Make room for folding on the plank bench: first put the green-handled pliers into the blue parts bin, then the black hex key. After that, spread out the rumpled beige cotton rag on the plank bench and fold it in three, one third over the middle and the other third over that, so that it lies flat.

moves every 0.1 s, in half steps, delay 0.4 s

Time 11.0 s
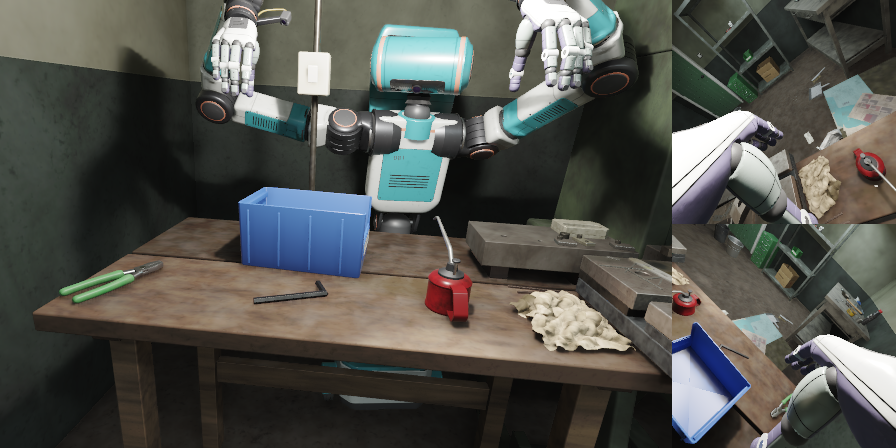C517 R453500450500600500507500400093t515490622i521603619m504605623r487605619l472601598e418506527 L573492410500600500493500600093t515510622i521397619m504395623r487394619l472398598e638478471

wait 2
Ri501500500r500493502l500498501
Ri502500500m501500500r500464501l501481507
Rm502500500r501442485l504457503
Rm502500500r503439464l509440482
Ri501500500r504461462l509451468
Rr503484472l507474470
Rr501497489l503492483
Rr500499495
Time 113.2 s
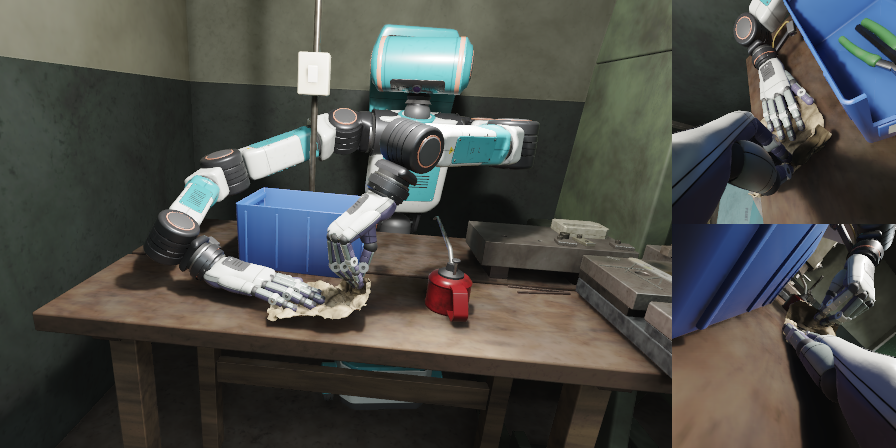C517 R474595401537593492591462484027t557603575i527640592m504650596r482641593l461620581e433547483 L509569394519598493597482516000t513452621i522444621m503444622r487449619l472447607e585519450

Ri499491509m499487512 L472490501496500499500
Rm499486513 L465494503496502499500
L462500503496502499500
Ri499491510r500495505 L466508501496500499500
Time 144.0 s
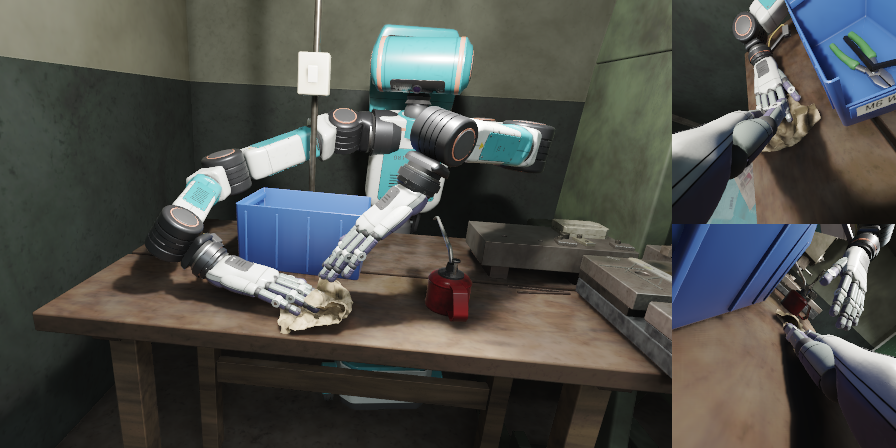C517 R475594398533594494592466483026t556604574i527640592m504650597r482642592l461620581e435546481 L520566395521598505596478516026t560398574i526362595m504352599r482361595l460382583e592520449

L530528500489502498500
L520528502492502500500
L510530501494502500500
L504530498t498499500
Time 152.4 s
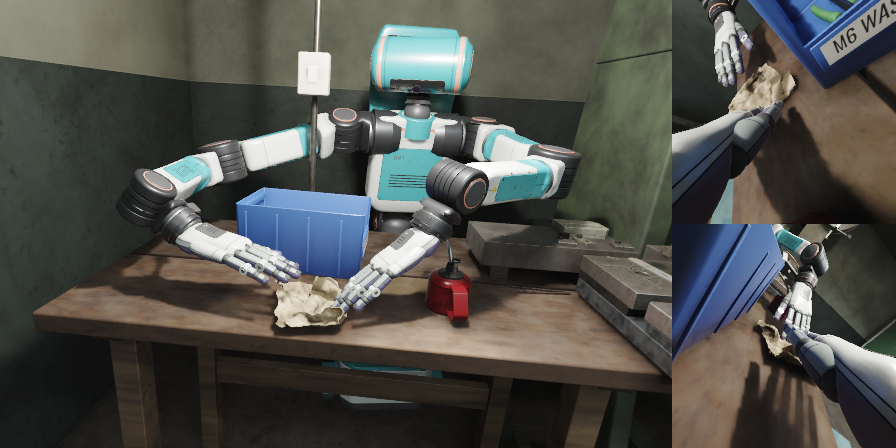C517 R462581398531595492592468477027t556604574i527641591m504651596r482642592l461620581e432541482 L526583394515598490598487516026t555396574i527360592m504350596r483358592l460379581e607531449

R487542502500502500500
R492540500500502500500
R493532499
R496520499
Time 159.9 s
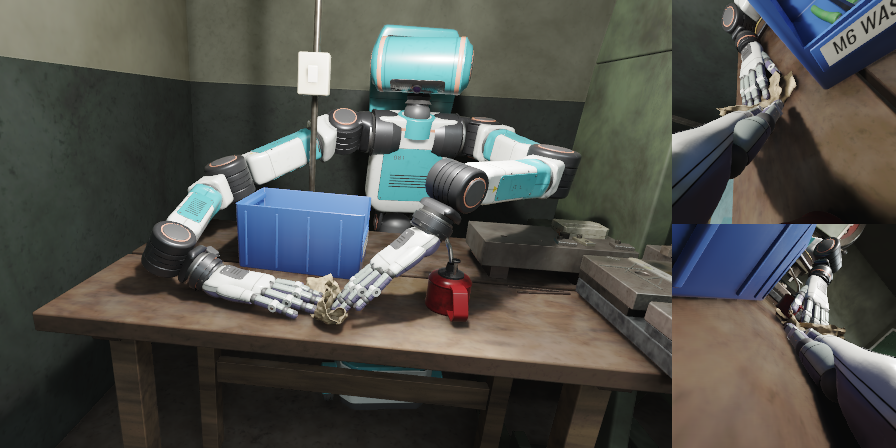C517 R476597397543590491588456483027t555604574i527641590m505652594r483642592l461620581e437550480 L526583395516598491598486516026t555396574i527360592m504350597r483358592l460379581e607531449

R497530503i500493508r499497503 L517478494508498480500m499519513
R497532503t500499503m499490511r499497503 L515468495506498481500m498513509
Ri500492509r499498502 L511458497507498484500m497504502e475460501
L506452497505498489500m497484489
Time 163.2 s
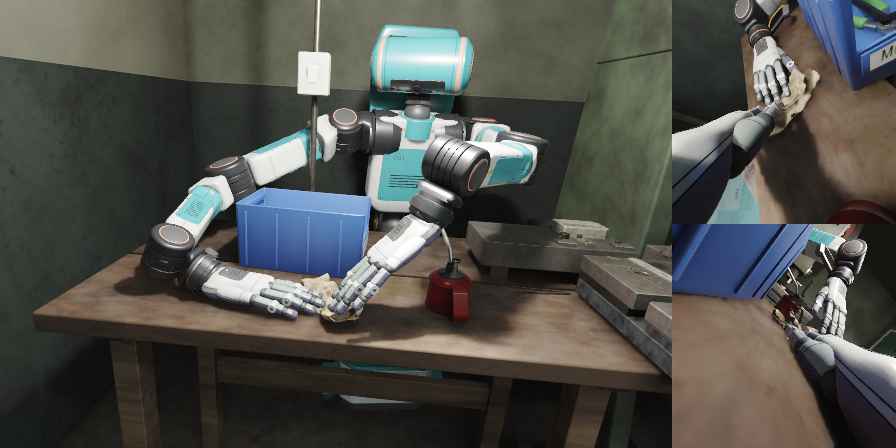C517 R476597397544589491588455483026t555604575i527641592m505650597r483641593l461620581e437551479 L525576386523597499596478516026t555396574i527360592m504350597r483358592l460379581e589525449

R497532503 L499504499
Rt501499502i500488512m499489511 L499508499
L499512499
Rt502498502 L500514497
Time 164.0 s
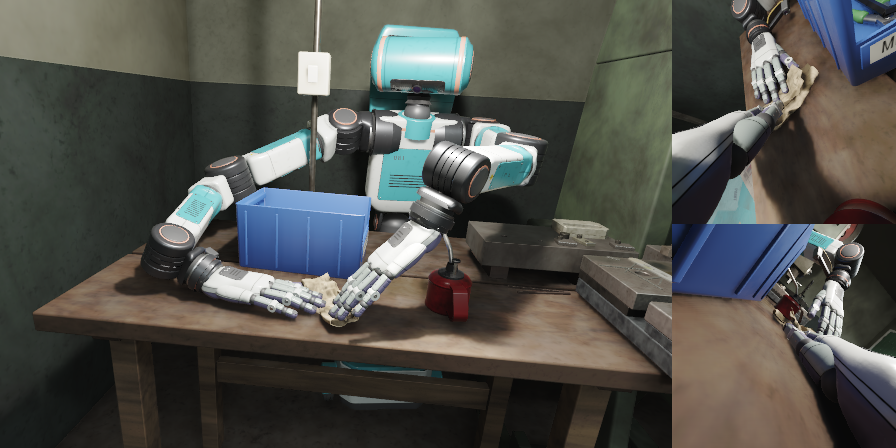C517 R476597397544589491588455483026t556604575i527640592m504650597r483641592l461620581e437551480 L526578386523597499596478516026t555396574i527360592m504350597r483358592l460379581e589526449

Rt500499501
Rt500499501i499488512
Rt501499501
Rt501499501 L499504499
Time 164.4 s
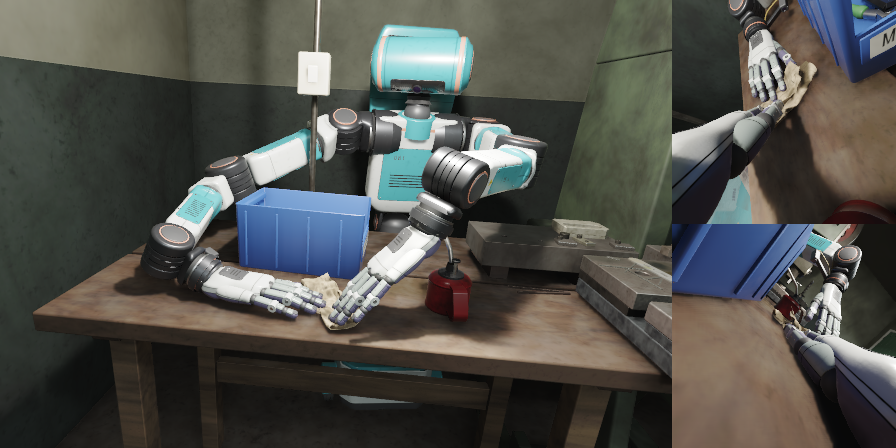C517 R476596397544589491588455483026t555604575i527640592m504649597r483641592l461620581e437551479 L526579386523597499596478516026t555396574i527360592m504350597r483358592l460379581e589527449

L499510499
L499514499
L499516499m500501501
Ri500487512 L501518499
R497534503 L501520499m500503503
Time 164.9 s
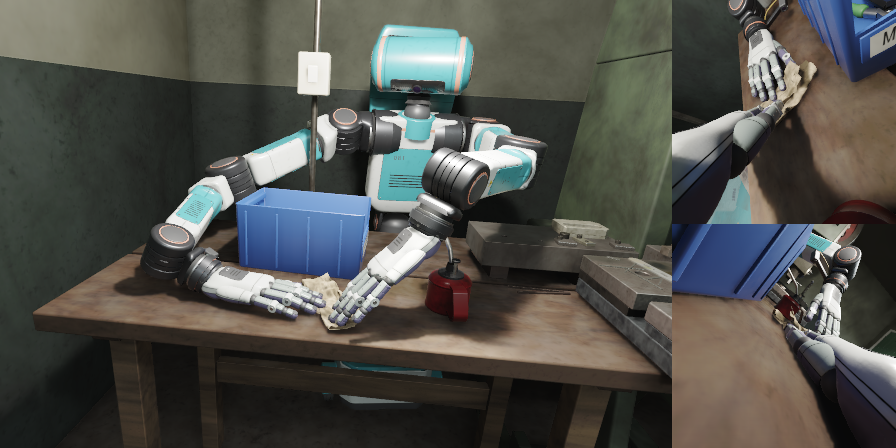C517 R476597397545589491588455483026t554604574i527640592m504650597r483641592l461620581e438551479 L526580386523597499596478516026t555396574i527360592m505350597r483358592l460379581e589527449

L500520500i499500500m500504505
L500522500m499506507
Ri500487513 L500522500m500507508
Rt502499501 Li500502502m500508510
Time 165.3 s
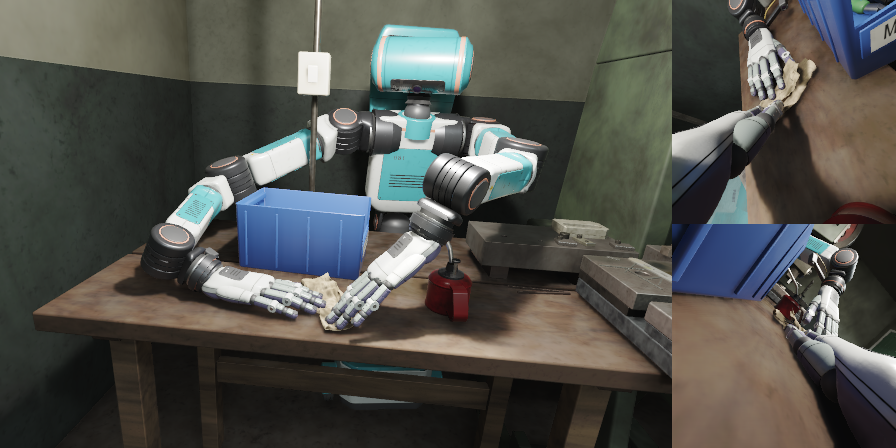C517 R476597397545589491588455483026t554604574i527640592m504650597r483641592l461620581e438551479 L525582386521598498597480516028t555396574i527360592m505347592r483358592l460379581e590529450

Li500502503m500509511
Rm499490510
Rt502499501 Li500502503m499510512
Rt502498501i500487513 L501520501m499511513
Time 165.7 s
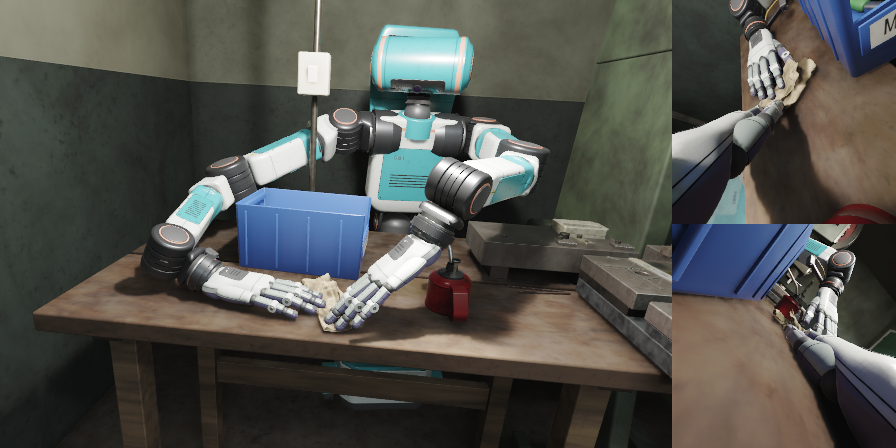C517 R476597397545589491587455483026t554604574i527640592m504650597r483641592l461620581e438551479 L525582386519598497597482516029t555396574i527358590m505346591r483358592l460379581e591530450

R497530503t502498501 L503522500i500503503m499512514
R497520503 L503526500m500512514
R497510503t503498501i500487513 L503528500m500513515
R496498502t505498500m500491510 L503528503m499514516
R492488503502498510500t500501500 L503528503m499515517
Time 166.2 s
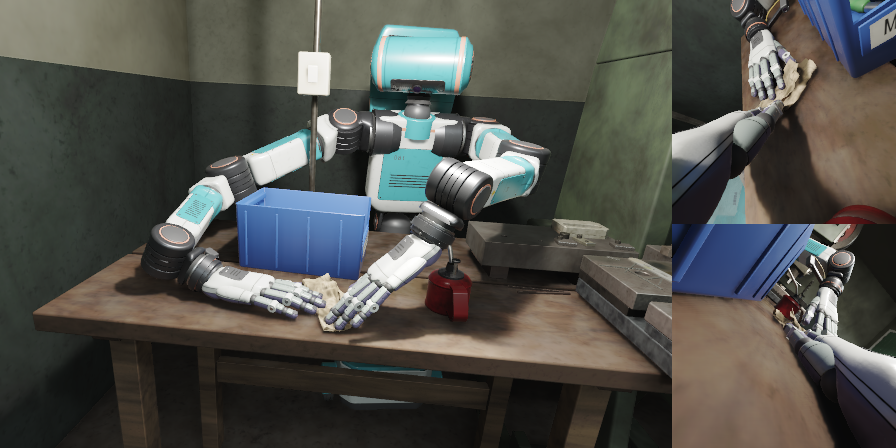C517 R476597397545589491587455483026t556604574i527640592m504650597r483641592l461620581e438551479 L525583386518598497597483516028t555396574i526359591m504347592r483358592l460379581e591530449

R487478505502496513500t498502499m501495506 Lm499516517
R483468506502494513500i501495505m501498502 Li500502503
R482458508502492513500m501501499 L504530504m499517517
R485462516503492511500i501507494m500507493 Li500502503m499517518
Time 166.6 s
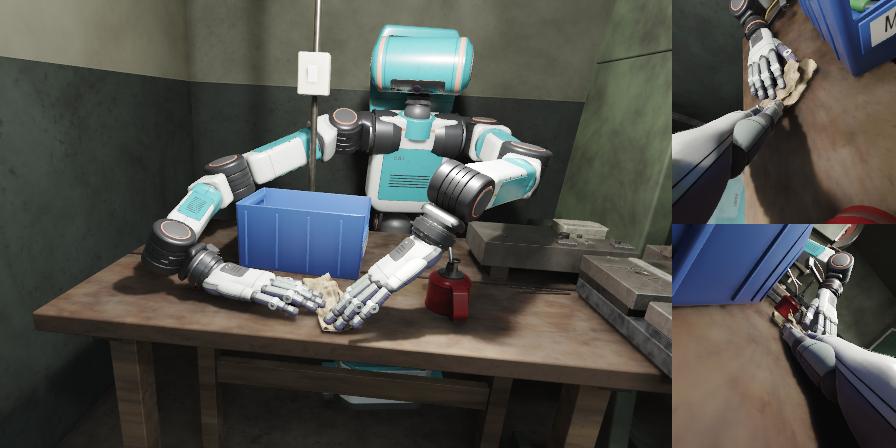C517 R476595397543590492588456483025t557602575i526638595m503647600r483641592l461620581e437550480 L525583385516599497598484516028t555396574i527359591m505347592r483358592l460379581e592531449

R491474530502490510500i500510490m500508491 Lm499518518
R497486535502488507500i500509490m500507492e481478523 Lm499519519
R502494532500490503500i500505493m500503496 Li500502502
R504500523500494500500i500503497m500501498 Lm499520519
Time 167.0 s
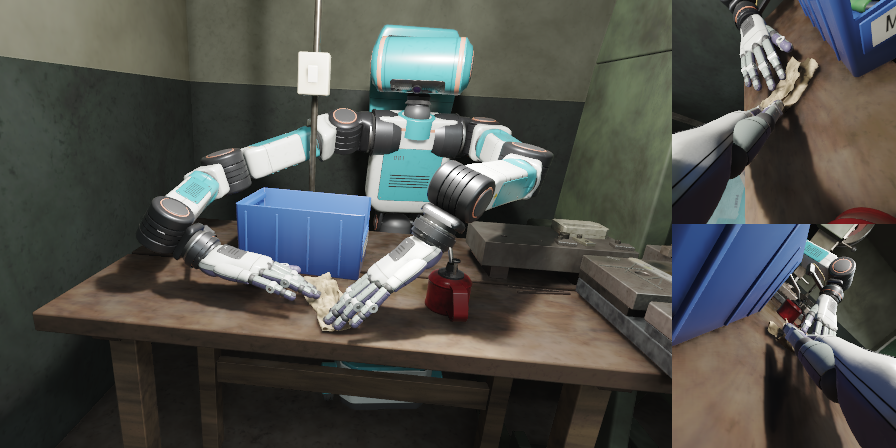C517 R473588399536593494592464486017t556604574i527629604m504642606r483641592l461620581e434545481 L524583385515599496598486516027t555396574i527360592m505348594r483358592l460379581e593531449

Ri500501499
Rm500499500 Lm498521520
R500504497 Li500501501
Ri500500499m500500501 Lm499521520
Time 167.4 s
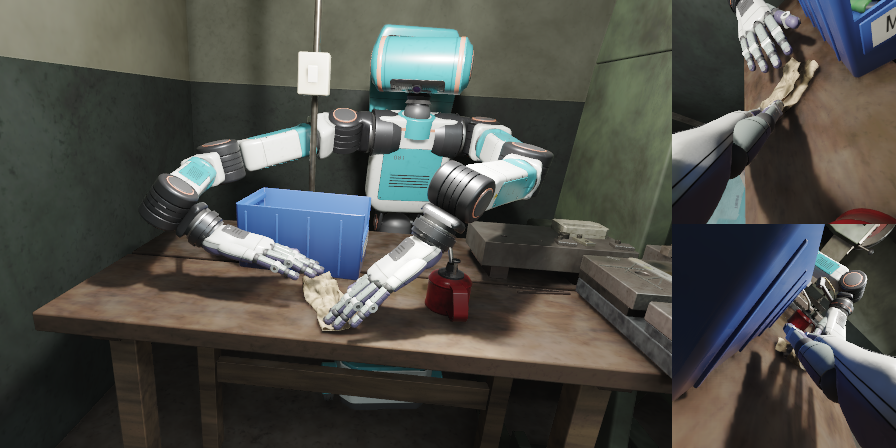C517 R472583406531595497595469493026t556604574i527639593m504650597r483641592l461620581e430541485 L524583385515599496598486516027t555396574i527360593m505348594r483358592l460379581e593531449

Ri499500500m500500501 Lm499522520
Li500501500
Lm499523520
Lm499523520
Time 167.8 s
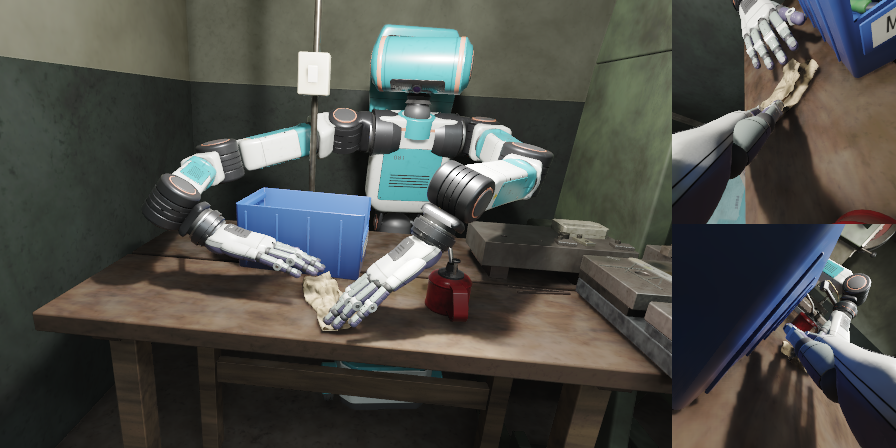C517 R472584408531595497595469494026t556604574i527640592m504649597r483641592l461620581e430541486 L524583385515599496598486516026t555396574i527361593m504349595r483358592l460379581e593531449

Ri501500499m500500499 Li501500500m499523521
Lm499524521
Ri501500500
R499504499 Li500500501
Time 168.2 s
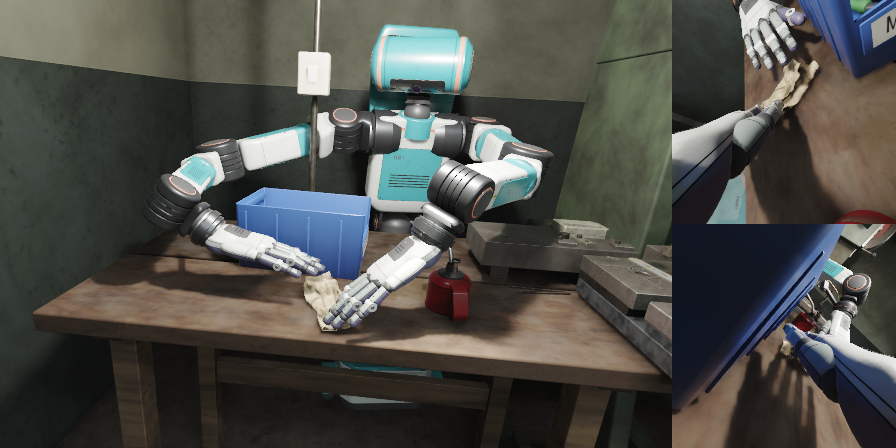C517 R472584408531595497595469494026t556604574i526640592m504649598r483641592l461620581e430541486 L524583385515599496598486515026t555396574i527361593m504349595r483358592l460379581e593531449

Rm500500501 Lm499525522
R500508497501500499500
R503516497501500496500m500501500
R506522497501500493500 Lm499526522
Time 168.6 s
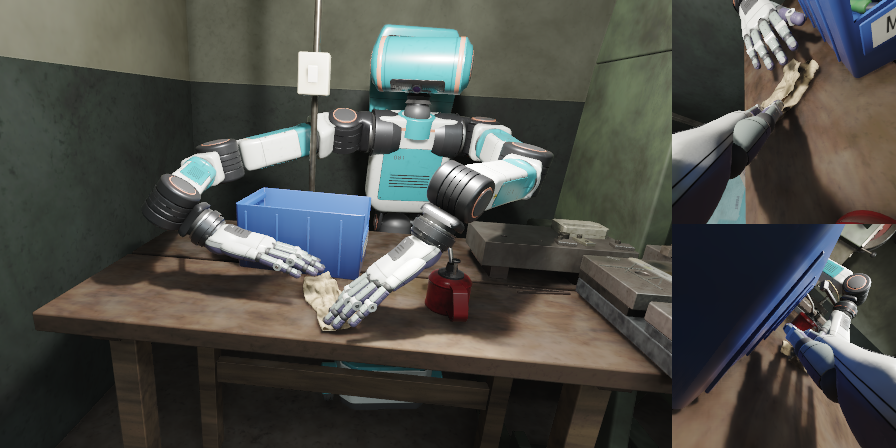C517 R472584408531595497595469494026t556604574i527641592m504649597r483641592l461620581e430541486 L524583385515599496598486515026t555396574i527361592m504349595r483358592l460379581e593531449

R508526497501500490500
R508526497 Li500499500m500526522
R507522496500500497500m500500499
R504518496 Lm500527522
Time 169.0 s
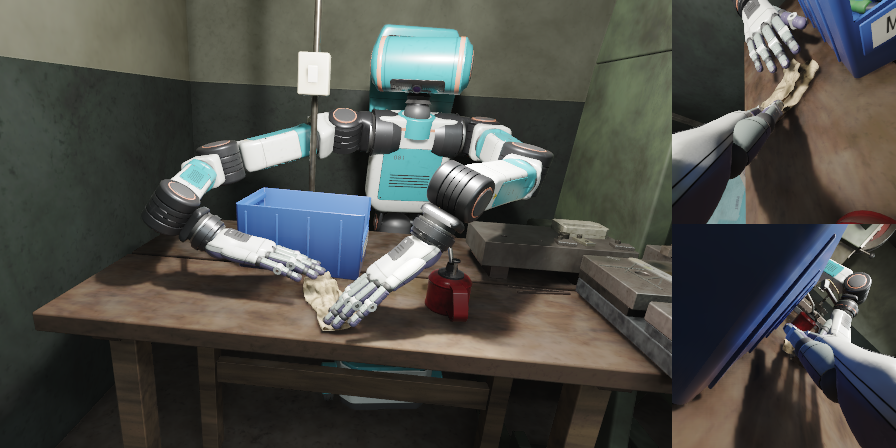C517 R472586408533594498594467494026t556604574i527640592m504650597r483641592l461620581e430542486 L524583385514599496598486515026t555396574i527361593m504349595r483358592l460379581e593531449

R504516496 Lm500527523
R503512497 Li500499499
Lm500527523
hold
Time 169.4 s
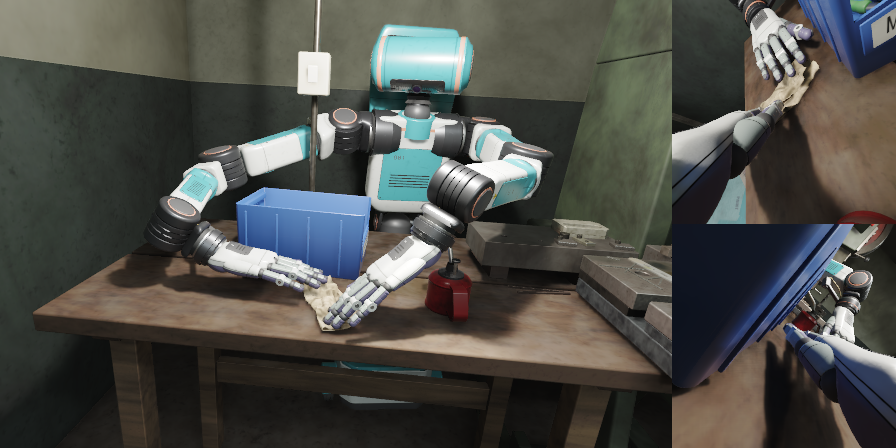C517 R474590407537593498593463494026t556604574i527640592m504650596r483641592l461620581e432545485 L524583385514599496598486515026t555396574i527360593m504349596r483358592l460379581e593531449

Lm500528523
hold
R500506500
R500512500
R500516497
R500516497
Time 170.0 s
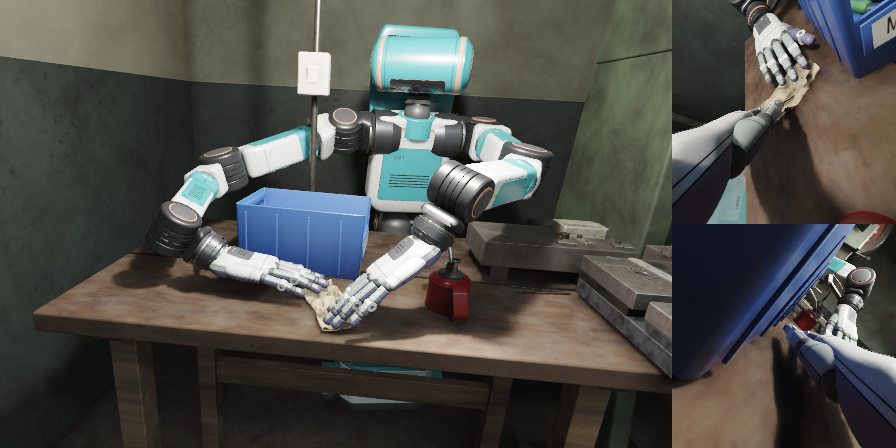C517 R475592407537593498593463494027t556604574i527640592m504651596r483641592l461620581e432546485 L524583385514599496598487516027t555396574i527359592m504350596r483358592l460379581e593531449

R500516497
R499516499
R499520499m500498502 Lm500528522
R499522499i499499501r500499502
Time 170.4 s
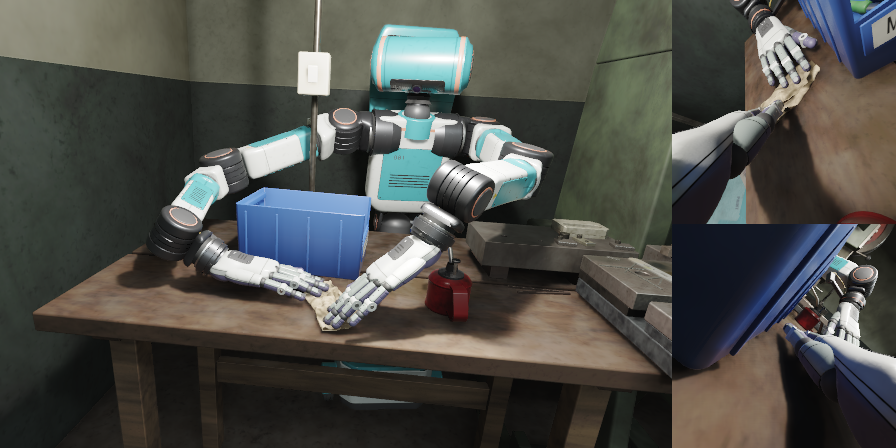C517 R475594407537593498593463494027t556604574i527640592m504651595r483641592l461620581e433547485 L524583385514599496598487516027t555396574i527359592m504350596r483358592l460379581e593531449

R500524500m500495505r500498504
R500528500i499497503m500494507
R500530500i499496504m500493509r499495506
R500532500t500499502i499495505r499496506
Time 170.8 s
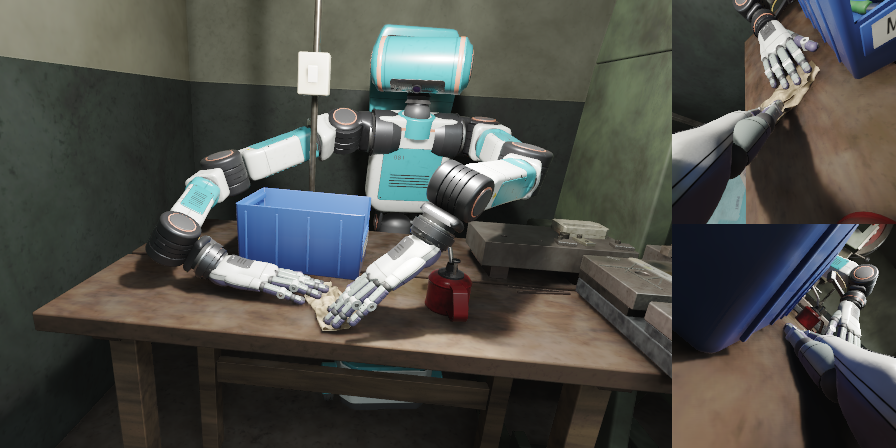C517 R475596407539592497592461494029t556604574i527642590m505653592r483644589l461620581e433548484 L524583386514599496598486516026t555396574i527359592m504350596r483358592l460379581e593531449

R497534500t499499503i499495506m500491511r499495507 Lm501528522
R497536500t499498503i499495507m500490512r499493508
R497538500t500498504i499494508m500489513r499493509 Lm502528523
Rt500498504m500489513r499492509
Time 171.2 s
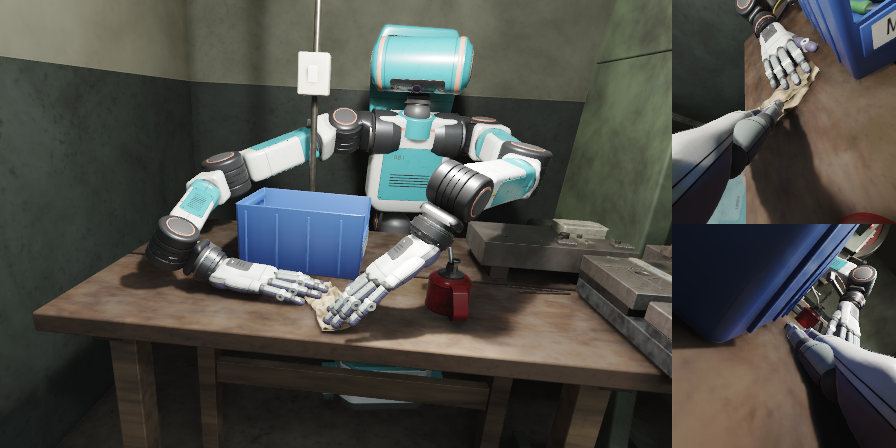C517 R475597407541591497591459494028t556605572i527642589m505654591r483645589l461620581e434549484 L524583386515599496598486516026t555396574i527359592m503350596r483358592l460379581e592531450

R497538500i499493508m500488514r499492510l499499500
R497538500503500511500t500498504i499493508m500488514 L511534500
Rt502497504m500487514r500491510 Lm502528523
Rt500497504i500493508m500487514r500493508l501500500
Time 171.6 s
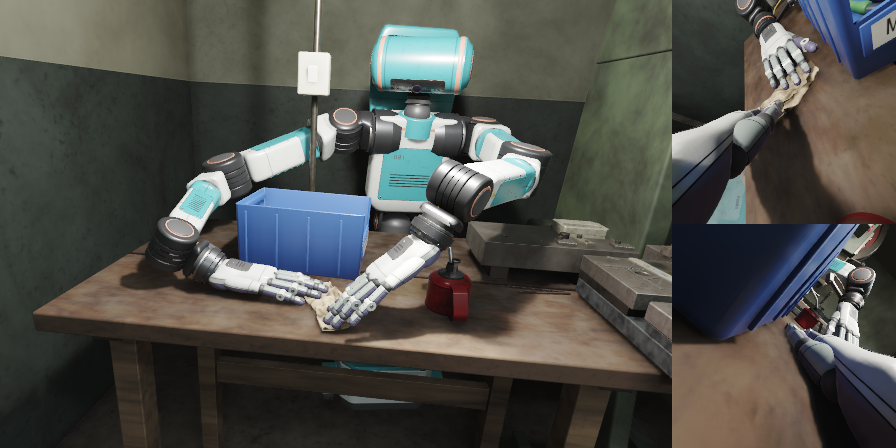C517 R475597407542591497591458495028t555605573i527642590m504653592r482644589l461620581e434549484 L524583386515599496598486516027t555396574i527359592m503350596r483358592l460379581e592531450

R497542500t499498503i500493508m501486514r500492508l501501500 L510526501m502529524
Rt501497504m501486514r500491509 L510518501
Ri499493509m500486515 L509508503
R494542503t500498504m500485515r499491510 L509500503
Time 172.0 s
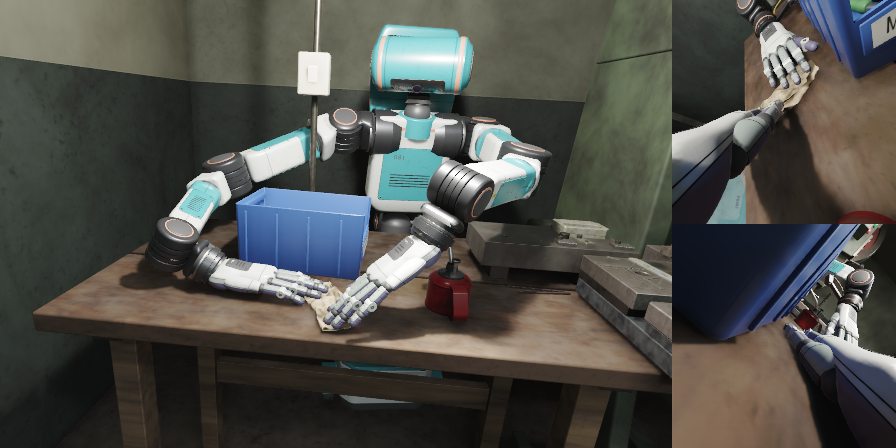C517 R475597407543590496590457495027t556604574i526641591m504652594r482643591l460619581e434550484 L524583386515599496598486516027t555396574i527359591m504349595r483358592l460379581e592531450

Rt501497504m500485515r499491510 L510492501m502524518
Ri499494507m500485516 L511488502504500484500m502519513
Rm500485515r499491510 L516482504504500484500m501511507
Rm500484516r499490510 L521472506505498483500m499506503
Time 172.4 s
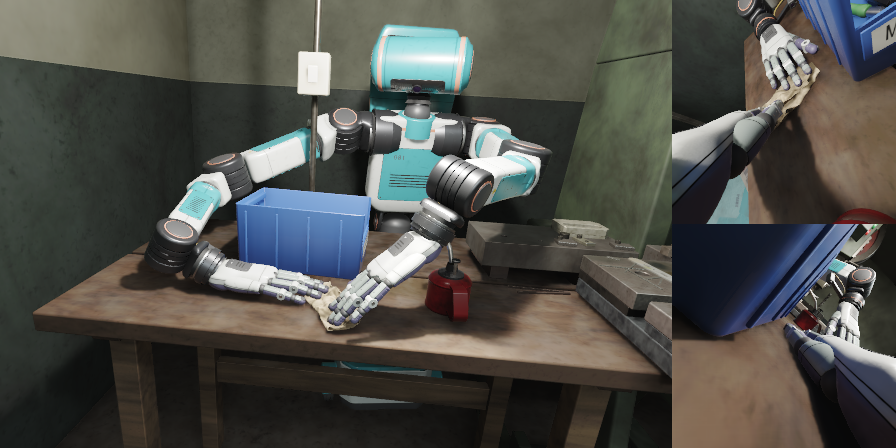C517 R476597407543590497590457495027t555604574i527641591m505651595r483642591l461620581e435550483 L524581386517599497597484516024t555396574i527359591m504355603r483358592l460379581e592530449

Rt501498503 L523464508507498484500m499496498
Rt500498503 L523462508505500489500m498482487
Rt501498503m499483516 L520468508504500490500m499480483
Ri499494506 L516476504503500491500m499485485
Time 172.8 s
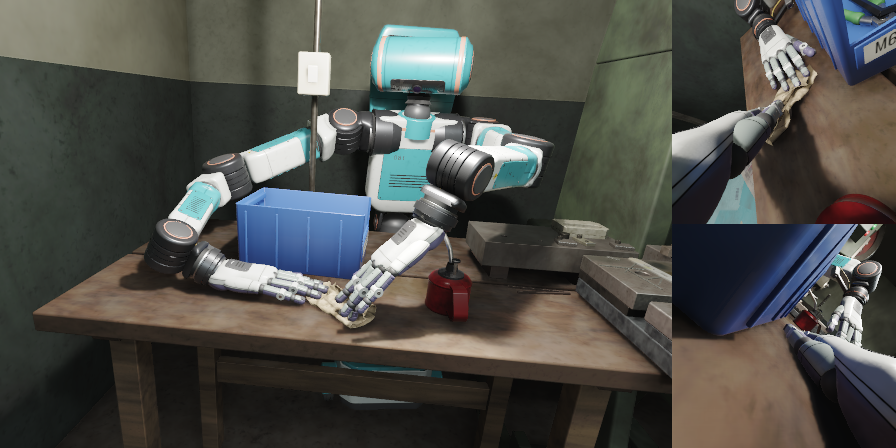C517 R476597407544590497590456495027t555604575i527641592m505651595r483642592l461620581e434550483 L527576387523597498596477516015t555396574i527359591m507372616r483358592l460379581e592527449

Ri498494506r499490510 L507488501
Ri499494505 L501498499m500497496
Rm500483516 Lm500498497
Ri499493506m500482517 Lm500499499
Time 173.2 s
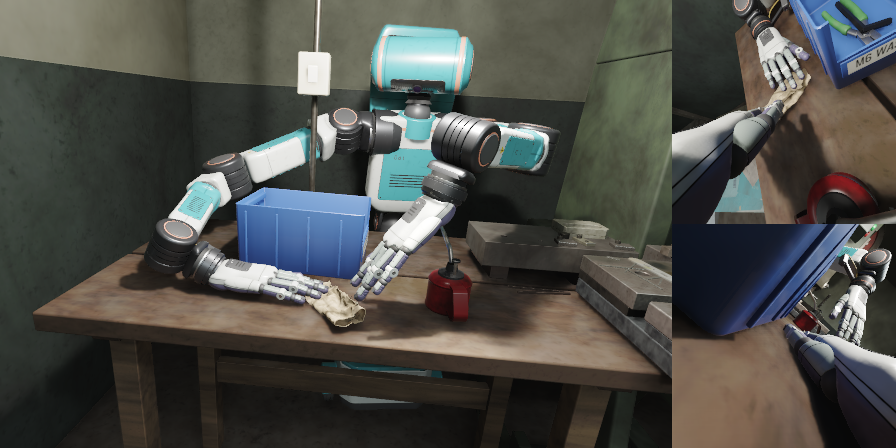C517 R476596407544590496590456496027t556604575i527640592m504651596r482642592l461620581e434550484 L533567389531595501594469515024t555396574i527359591m505355602r483358592l460379581e594521449

Ri499493507
Rr500490511 Lm500501501
Rt501498502
hold
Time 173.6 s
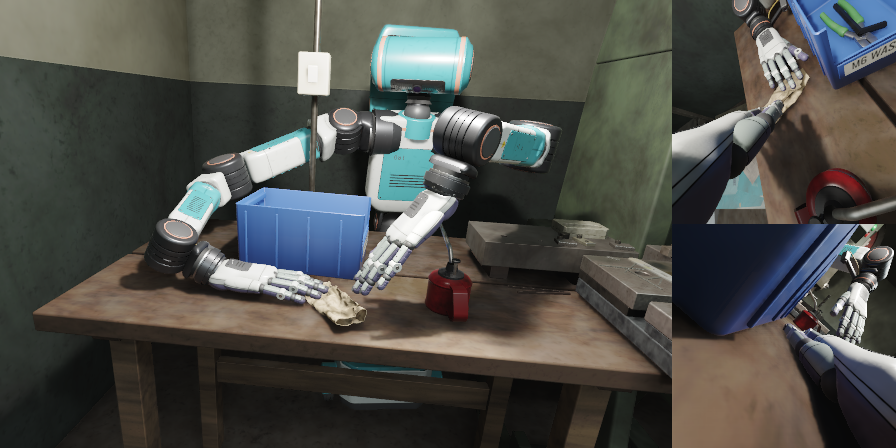C517 R476596407544590496590456496026t556604575i527640592m504651596r482642592l461620581e434550484 L534566390532595501593468515027t555396574i527359591m505350596r483358592l460379581e595520449

Ri499493508m500481517 L498504496
Rm499481518
Rt500498503 L497504497
Ri498493509
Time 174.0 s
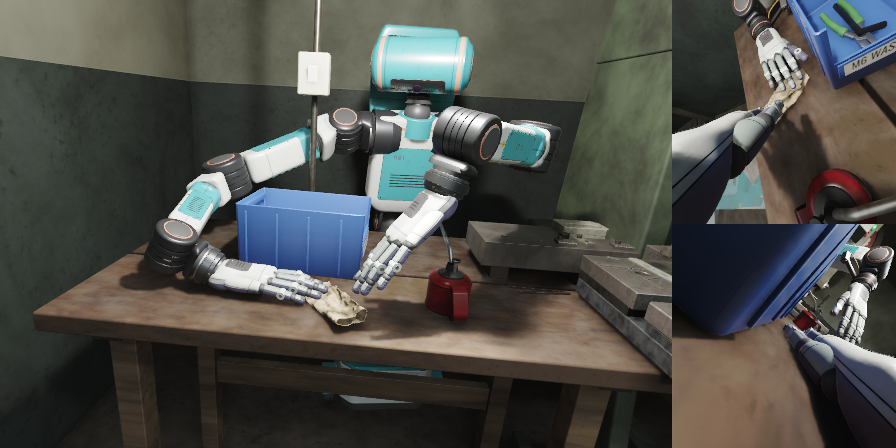C517 R476596407544590496590456496026t555604574i527640592m505651596r483642592l461620581e434550484 L534566390532595501593468515026t555396574i527359591m505350597r483358592l460379581e594520449

L496504499
Rt500499503i498493508m499480518 L492508506500500503500e510498498
Ri499494507r499490510 L486512512497500506500
L485516516496502510500
Rt501498502i499495506 L484522517495502511500
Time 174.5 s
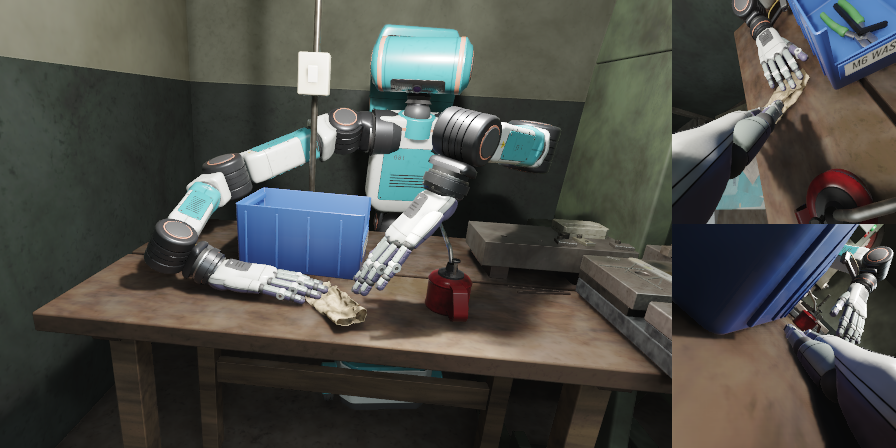C517 R476596407544590496590456496027t555604575i527640592m505651596r483642593l461620581e434550484 L533566389532595501593468515026t555396574i527359591m505350597r483358592l460379581e594520449

L486524515
Rt501498502i499495505 L490524507
L493526502
Rt500499502i499495505 L496528502
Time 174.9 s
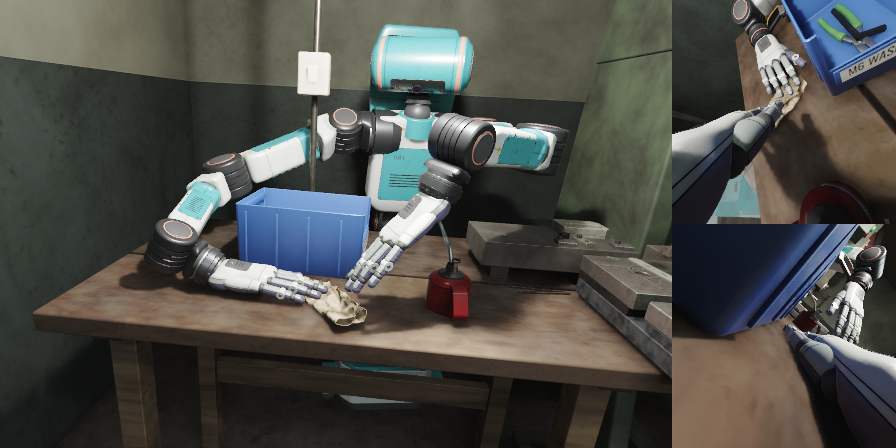C517 R476596407544590496590456496026t555604575i526640593m504650597r482641593l461620581e434550484 L530569393527596498595473515026t555396574i527359591m505350597r483358592l460379581e599521449

Rt502499502i500495504m500480518 L497524500
Rt500499502i500495504 L499518499
Rt501499501 L497512497
Rt501498502
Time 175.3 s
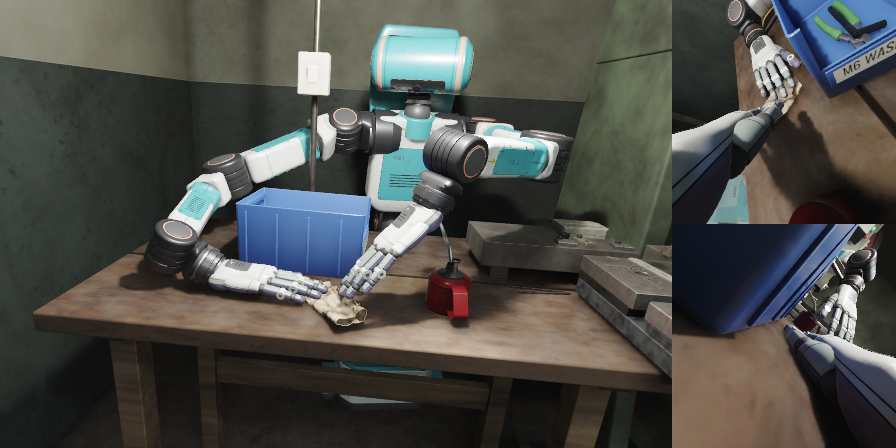C517 R476596407544590496589455496026t555604575i526640593m504650597r482641593l461620581e435550483 L529574395525597497596475515026t555396574i527359591m505350597r483358592l460379581e601524449

hold
Ri499494506
Ri499493507m499479518 L499504499
Rt501499502 L500510497
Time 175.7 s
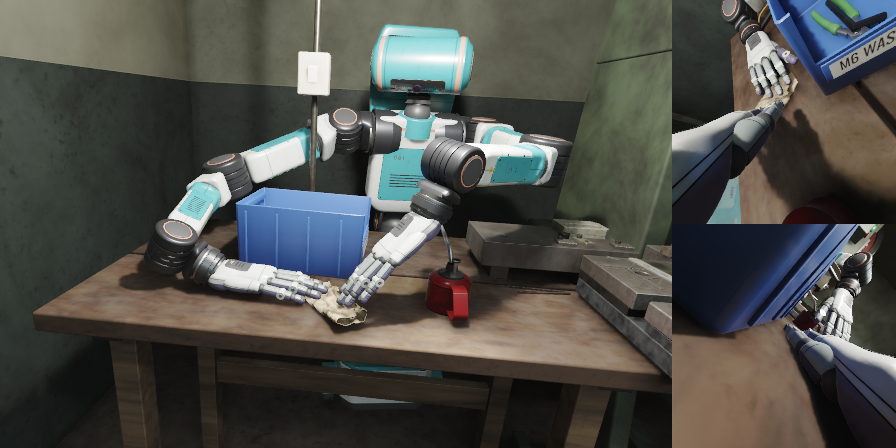C517 R476597407544590496590456496026t555604574i527640592m504650596r482642593l461620581e434550484 L528577395525597497596475515026t555396574i527359591m505350597r483358592l460379581e602526449

Rt500499502m499479519 L500514497
Rt501499502i499493507 L498516496
Ri499493508 L497516497
Rm500478519 L497516497
Rt502498501 L500518497
